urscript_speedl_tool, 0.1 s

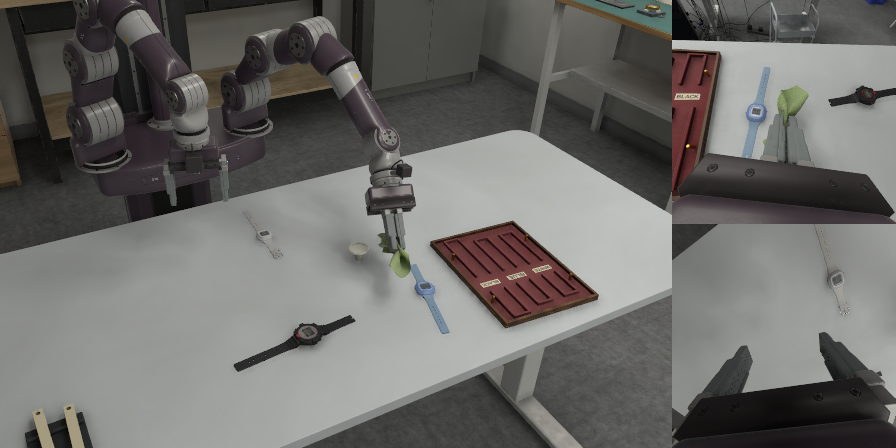R -277 701 1144, 0 100 0, 98 0 18, 94. L 131 780 1083, 14 67 -73, -98 0 -19, 6. Base. Camera 869, 0 56 83, 100 -1 0

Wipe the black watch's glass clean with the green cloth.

speedl(in_tool([0.000, 0.000, 0.000, 0.00, 0.00, 0.00]), a=5) # right
rq_move(0) # right
speedl(in_tool([0.000, 0.000, 0.000, 0.00, 0.00, 0.00]), a=5) # left
rq_move(235) # left
set_base([0.000, 0.000, 0.00])
